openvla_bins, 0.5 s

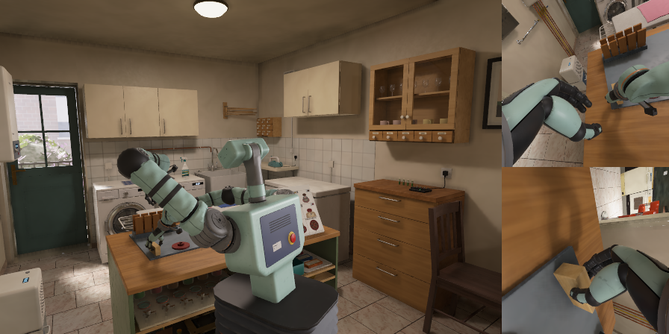R -465 392 1476, -13 78 61, -80 28 -53, 23, tips 13 23 104, 18 58 105, 4 58 105. L -402 151 1294, 24 93 29, 86 -7 -50, 30, tips 12 -18 104, 18 -60 105, 3 -61 105. Base. Camera 1474, -1 -99 -12

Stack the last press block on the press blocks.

141 85 135 130 131 130 21 128 130 128 127 126 127 128 126 128 128 128 128 128 128 128 94 128 128 128 128 128 128 128 128 128 128 128 128
